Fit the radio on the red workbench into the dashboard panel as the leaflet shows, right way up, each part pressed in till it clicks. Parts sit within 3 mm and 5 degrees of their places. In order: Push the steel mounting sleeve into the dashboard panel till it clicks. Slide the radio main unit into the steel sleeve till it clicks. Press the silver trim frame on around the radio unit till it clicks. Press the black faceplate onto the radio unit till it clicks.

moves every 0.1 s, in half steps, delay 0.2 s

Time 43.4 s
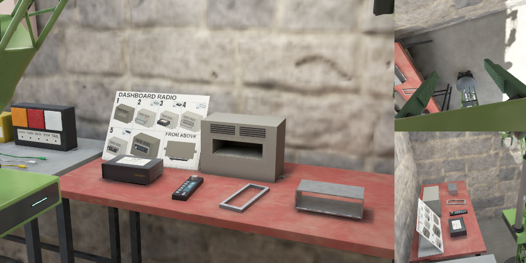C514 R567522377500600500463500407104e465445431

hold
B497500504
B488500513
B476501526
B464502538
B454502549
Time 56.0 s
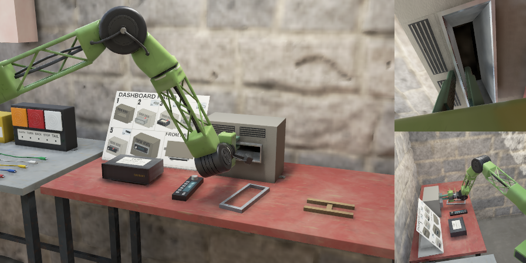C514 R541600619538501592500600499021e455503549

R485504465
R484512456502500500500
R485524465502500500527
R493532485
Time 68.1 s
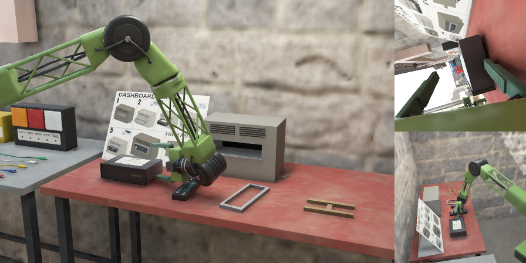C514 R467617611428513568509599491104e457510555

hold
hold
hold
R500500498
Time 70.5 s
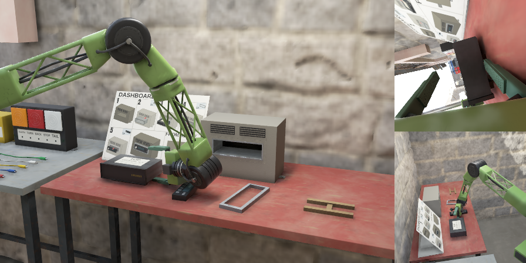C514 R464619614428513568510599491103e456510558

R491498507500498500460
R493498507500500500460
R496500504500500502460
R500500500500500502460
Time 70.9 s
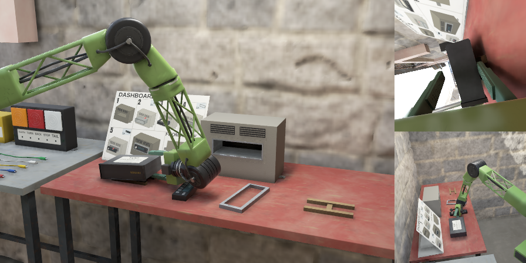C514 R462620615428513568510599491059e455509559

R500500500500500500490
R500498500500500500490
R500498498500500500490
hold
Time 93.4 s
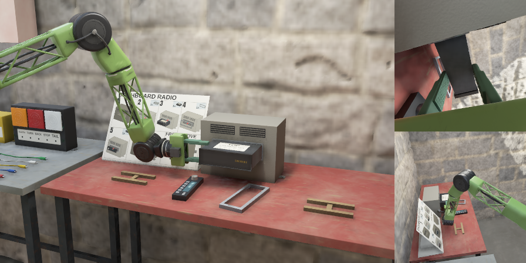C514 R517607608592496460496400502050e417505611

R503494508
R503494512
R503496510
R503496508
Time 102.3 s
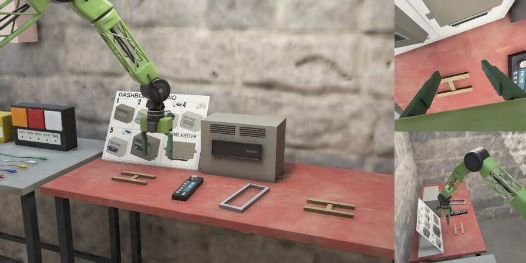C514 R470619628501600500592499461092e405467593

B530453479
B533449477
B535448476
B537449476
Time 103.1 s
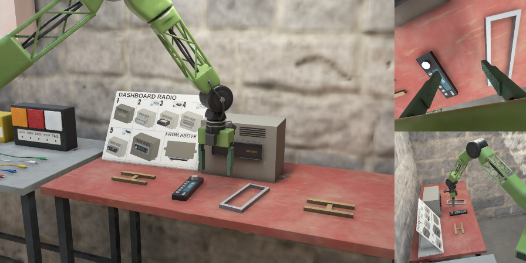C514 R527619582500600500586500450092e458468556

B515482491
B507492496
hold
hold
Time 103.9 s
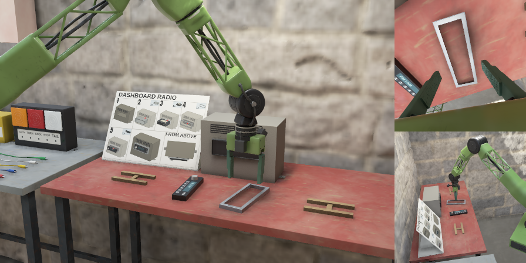C514 R542619568500600500584500446092e470467547

R500548498
R500544498
R500540500500502500500
R498536500
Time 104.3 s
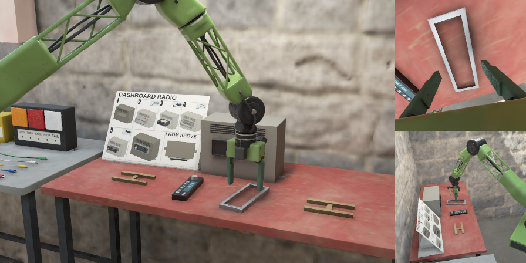C514 R542627568500600500584500446092e474473548

R500528500
R500520500
R500512500
hold
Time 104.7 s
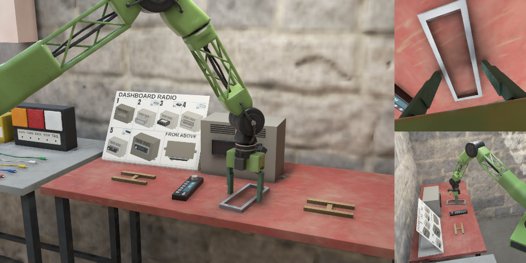C514 R542634568500600500584500446092e477477549

hold
R500500500500500500471
hold
hold
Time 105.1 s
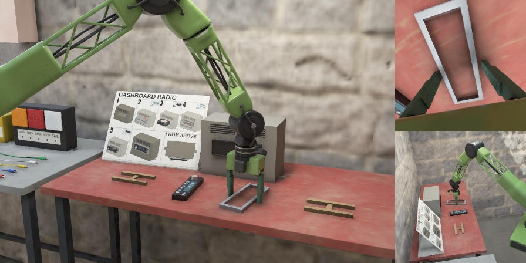C514 R542635568500600500584500446091e477478549

hold
hold
hold
hold
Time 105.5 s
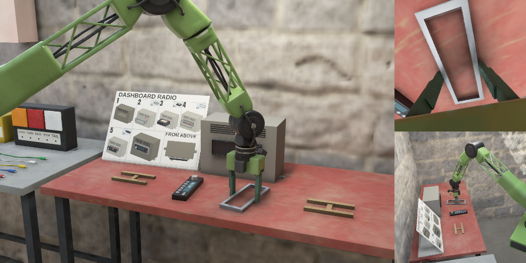C514 R542635568500600500584500446076e477478549

hold
hold
hold
R498498500
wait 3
R498492502504504500500
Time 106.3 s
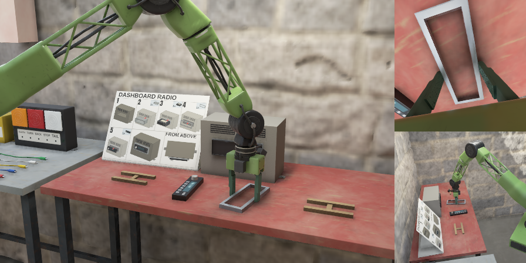C514 R542635568500600500584500446076e477477549

R497480506510510501500
R495472510514516503500
R493472515520520504500
R488472523526524506500
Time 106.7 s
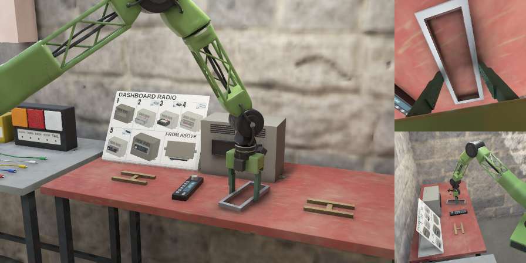C514 R541631569499600506580504440076e476475547

R486472527529526509500
R483474535533528511500
R483476537537528511500
R483476537541528514500
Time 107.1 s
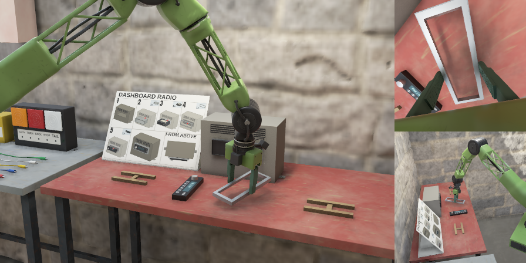C514 R538626574497597523568519429076e474471542

R485478537543530514500
R486480541543530516500
R486478541547530516500
R488478541551532517500
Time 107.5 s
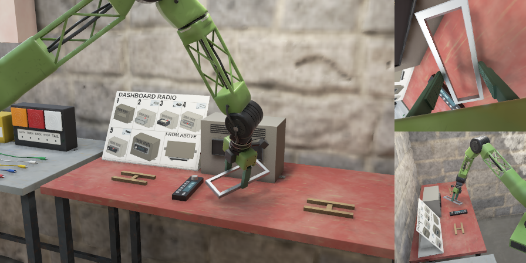C514 R534620584496584554546550426076e475470536

R490476543553532517500
R492476545555534515500
R494476546555536515500
R496474546555536515500
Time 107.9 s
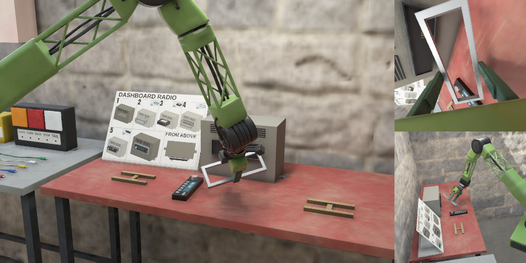C514 R532616592502562579525576440076e479475533

R502476550555534511500
R506480549553534509500
R510482547548530506500
R512484543540526502500
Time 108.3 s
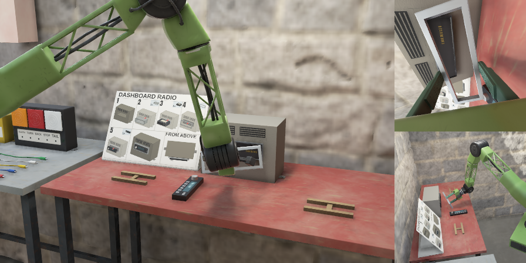C514 R532611602520528594504595471076e484484537

R513490537530520499500
R511492531522514498500
R507496517512508497500
hold
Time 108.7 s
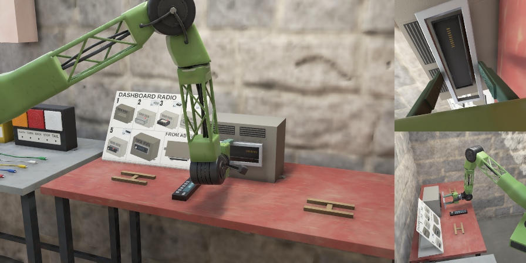C514 R535608611536504593499600496076e487493546

R500500500502500500500
hold
hold
R500498502
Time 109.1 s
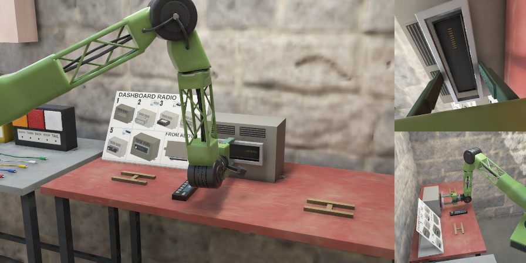C514 R535607612539500592500600500076e487494547

R501500506
R503500508
R505500508
R505498508
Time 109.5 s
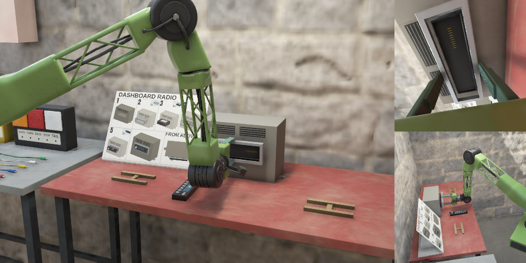C514 R536607613538500592500600500076e487494548

R505500510
R505500510
R505500508
R503500508
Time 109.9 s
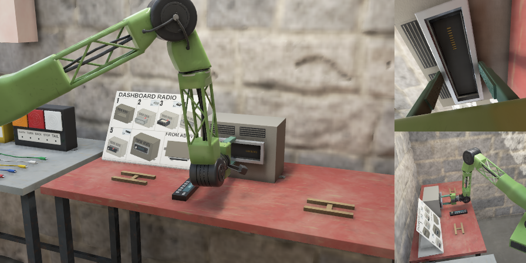C514 R537607616538500592500600500076e487495550

R503500510
R503500510
hold
R500500500
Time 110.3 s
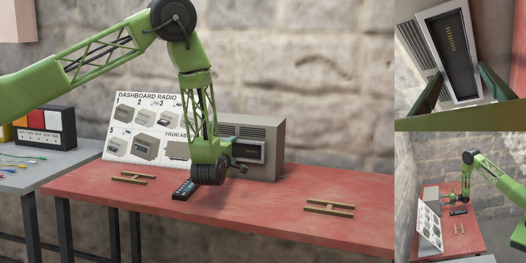C514 R537607617539500592500600500076e487495551

R498500500
hold
hold
hold
hold
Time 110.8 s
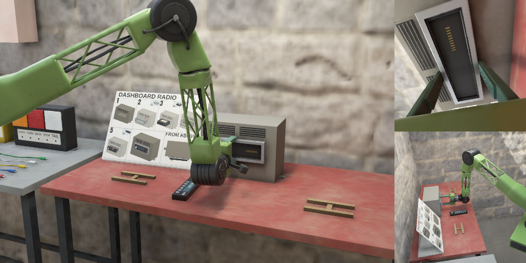C514 R537607617539500592500600500076e487495551

R501500508
R503500514
R505500516
R506500521
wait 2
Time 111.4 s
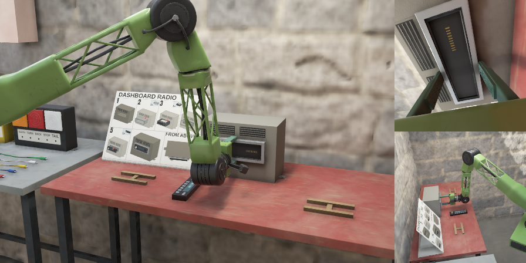C514 R538607617539500592500600500076e487495551

hold
R501500508
R498500500
R496500498
R496500500500498500516
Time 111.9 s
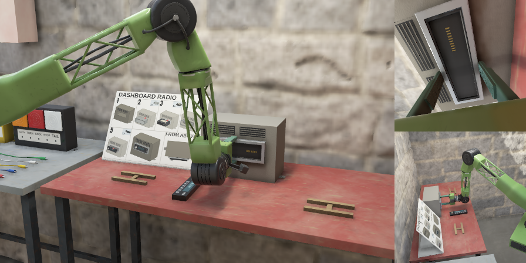C514 R538607617539500592500600500076e487495551

hold
hold
R500500500500500500500
R498500496
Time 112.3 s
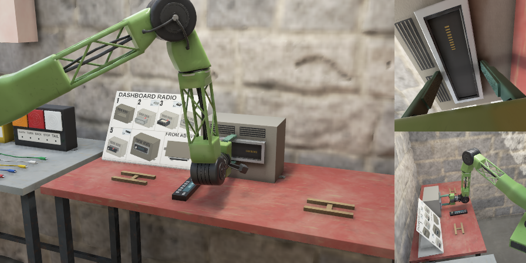C514 R537607617538500592500600500092e487495551

R490500481500500502500
R483500464497500506500
R475504460494500526500
R469506467488500547472
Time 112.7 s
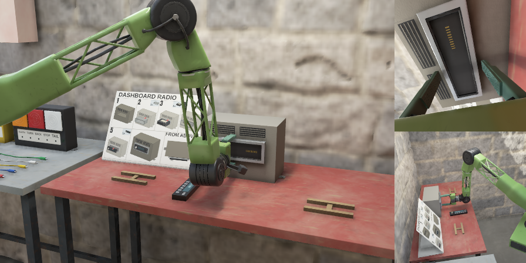C514 R535608613539502592498600499092e487493548

R464508475483500559500
R462508477478502562500
R462510479474506564500
R462508481470510562500
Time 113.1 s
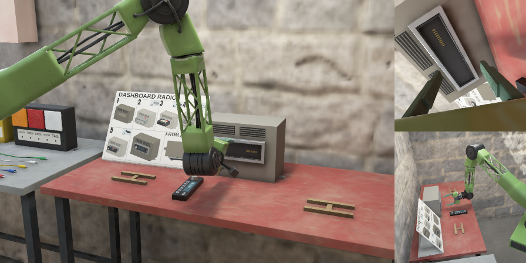C514 R528609607533527590458590488072e480480543

R462508481469514557500
R464508481467516551500
R466506481468518545500
R469506483470520540500
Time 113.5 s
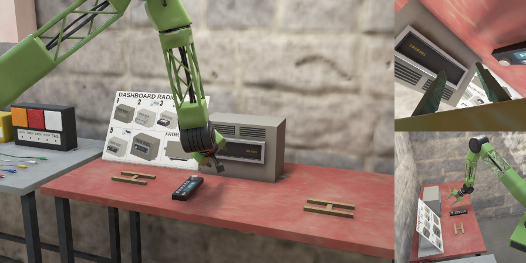C514 R520611602523558578423560478064e469465543

R471506483471520536500
R473506486471520530500
R475504488474520526500
R475504486474520524500
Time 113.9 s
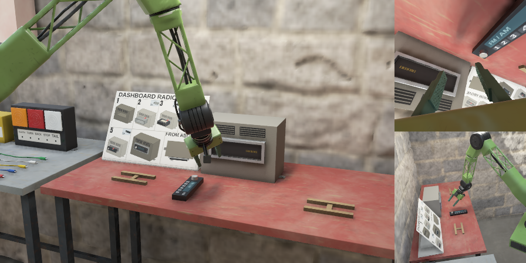C514 R513612599515579560408533481064e460456547

R479504486476520520500
R481502490478518516500
R481504490481518514500
R481504490481518512500
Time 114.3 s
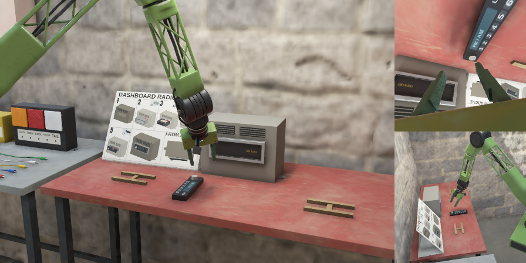C514 R508613595510590542401514492064e455452551

R481502488481516510500
R483502488483516511500
R483504490483516509500
R483506490483516509500
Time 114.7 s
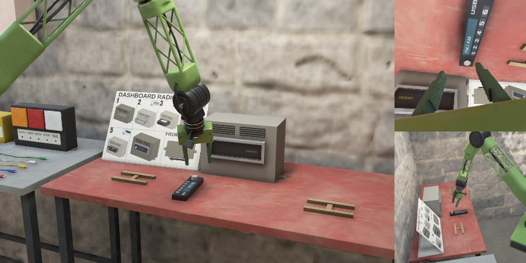C514 R504614593507596528400506503064e452450554

R481506490483516509500
R481506488483518509500
R481508488481518506500
R481512488481518506500
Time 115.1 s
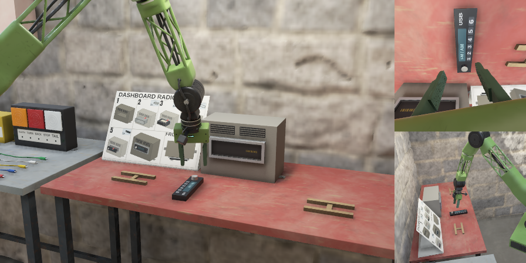C514 R501615591504598517401502513064e449450558

R483518488481520508500
R487518491483518507500
R492518495486514503500
R496510496492508501500
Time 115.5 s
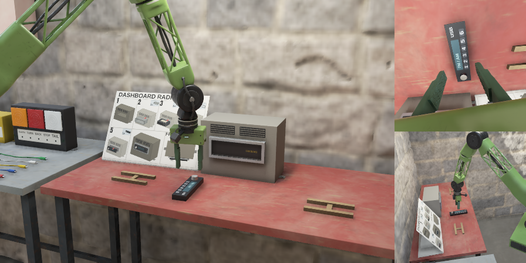C514 R497618589501600504404500527064e449452563

R500504498
hold
hold
R500520500500502500500
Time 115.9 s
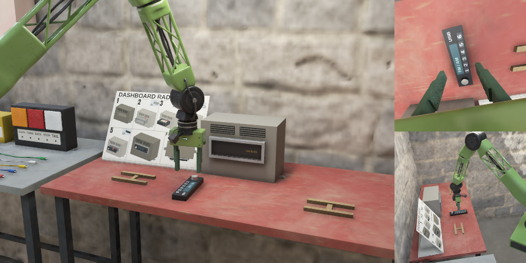C514 R497619588500600500405500530064e450453564

R498538500500504500500
R500548502
R500544500500502500500
R500538500
